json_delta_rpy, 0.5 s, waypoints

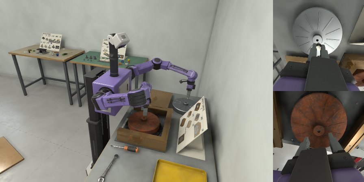R 291 16 154, 0 0 -100, 48 -88 0, 65. L 600 441 142, 1 0 -100, -5 -100 0, 16. Base. Camera 580 -1083 941, -27 84 -47, 94 33 3

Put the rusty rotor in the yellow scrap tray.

{"right": {"position": {"x": 3.2, "y": -0.3, "z": -69.4}, "rotation": {"roll": 0.2, "pitch": 0.1, "yaw": -10.0}}, "left": {"position": {"x": 0.1, "y": -0.3, "z": 0.1}, "grip": 0.00}}
